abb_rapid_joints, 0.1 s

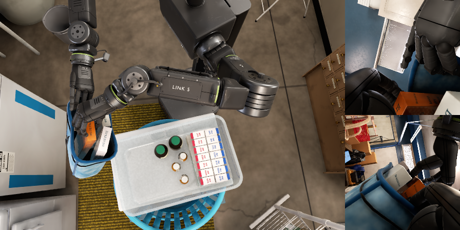R joints 134 11 -115 90 -127 7 -135, 542 157 1439, 69 39 -61, -3 86 52, 12, tips 15 22 106, 18 44 103, 4 49 102, -12 56 101, -29 100 76. L joints -12 136 38 108 78 -47 39, 543 243 1488, 56 32 -76, -82 34 -46, 18, tips 13 -21 105, 18 -52 106, 4 -52 105, -10 -51 102, -23 -48 92. Torso joints 865. Camera 400 470 2136, -11 -21 -97, -86 50 -1
T_ROB_R: MoveAbsJ [134.3,11.4,-114.7,89.5,-126.9,7.1,-135.0], vmax, fine, tool0;
T_ROB_R: g_MoveTo 12.1;
T_ROB_R: Set_thumb [15.1,21.8,105.9];
T_ROB_R: Set_index [18.5,43.8,103.4];
T_ROB_R: Set_middle [4.0,49.2,101.8];
T_ROB_R: Set_ring [-12.1,56.4,100.8];
T_ROB_R: Set_little [-29.4,100.1,75.9];
T_ROB_L: MoveAbsJ [-11.7,136.0,38.3,108.2,77.8,-47.0,39.4], vmax, fine, tool0;
T_ROB_L: g_MoveTo 18.5;
T_ROB_L: Set_thumb [13.2,-20.8,104.8];
T_ROB_L: Set_index [17.8,-51.9,105.6];
T_ROB_L: Set_middle [4.1,-51.8,104.8];
T_ROB_L: Set_ring [-10.4,-51.4,102.4];
T_ROB_L: Set_little [-23.4,-48.1,91.8];
Set_torso [865.4];

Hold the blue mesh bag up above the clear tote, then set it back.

T_ROB_R: MoveAbsJ [133.8,11.6,-114.1,89.5,-127.4,7.5,-135.0], vmax, fine, tool0;
T_ROB_R: g_MoveTo 0.3;
T_ROB_R: Set_thumb [14.8,36.0,102.4];
T_ROB_R: Set_index [18.3,42.5,102.9];
T_ROB_R: Set_middle [3.3,44.5,99.1];
T_ROB_R: Set_ring [-11.1,52.6,99.4];
T_ROB_R: Set_little [-29.3,100.2,75.9];
T_ROB_L: MoveAbsJ [-15.7,134.9,40.6,108.7,74.1,-48.0,41.4], vmax, fine, tool0;
T_ROB_L: g_MoveTo 3.4;
T_ROB_L: Set_thumb [13.1,-39.6,99.6];
T_ROB_L: Set_index [17.2,-42.2,102.0];
T_ROB_L: Set_middle [4.2,-46.2,102.3];
T_ROB_L: Set_ring [-10.1,-48.8,101.4];
T_ROB_L: Set_little [-23.3,-48.3,91.8];
